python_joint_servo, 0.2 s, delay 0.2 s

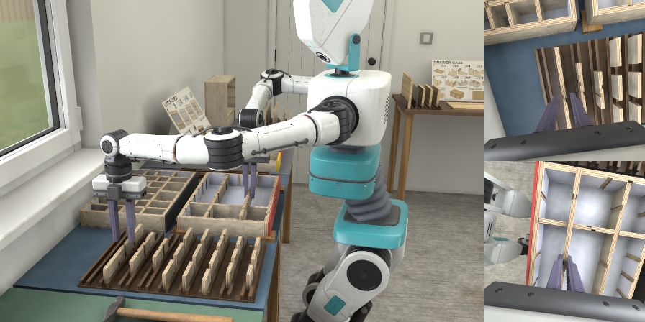R joints 93 7 -103 104 -90 77 -5, 343 33 54, 0 0 -100, 98 20 0, 9. L joints 83 54 -87 61 -93 86 -71, 546 462 68, 0 0 -100, -98 -19 0, 30. Torso joints 332. Base. Camera -151 1438 666, 33 -89 -32, -94 -35 0
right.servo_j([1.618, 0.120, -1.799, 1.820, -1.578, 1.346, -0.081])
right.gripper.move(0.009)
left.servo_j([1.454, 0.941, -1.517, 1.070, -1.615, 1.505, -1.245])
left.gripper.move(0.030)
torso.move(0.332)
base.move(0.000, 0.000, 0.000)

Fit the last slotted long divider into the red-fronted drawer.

right.servo_j([1.588, 0.113, -1.827, 1.807, -1.613, 1.321, -0.080])
right.gripper.move(0.000)
left.servo_j([1.454, 0.940, -1.517, 1.069, -1.615, 1.505, -1.246])
